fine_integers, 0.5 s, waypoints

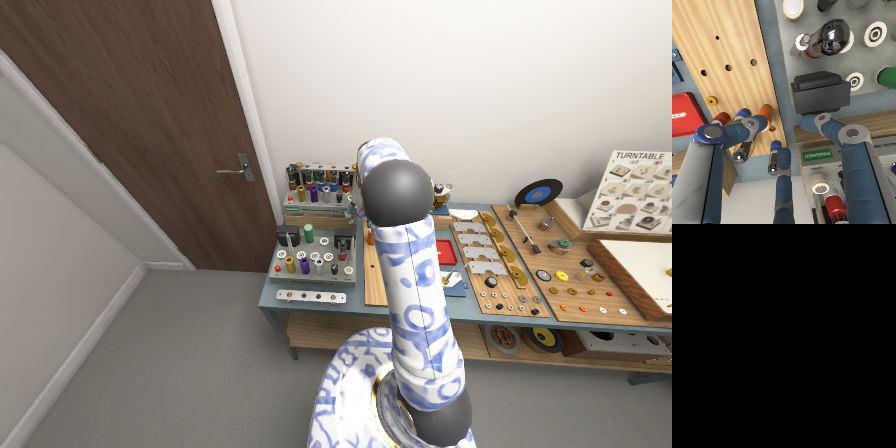R 558 92 1042, 0 0 -100, 66 75 0, 44, tips 0 -30 147, 26 15 147, -26 15 147. Base. Head 3 48. Camera 19 155 1613, 67 4 -74, 5 -100 0
55779,9179,104191,-11075,-29391,11,4388,0,-2995,14673,2606,1492,14656,-2580,1498,14658,0,0,0,547,8370

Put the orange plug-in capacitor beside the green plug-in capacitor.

58668,4244,98307,-10682,-29600,46,4421,0,-3003,14671,2640,1522,14651,-2585,1511,14652,-1,-7,-2,549,8371
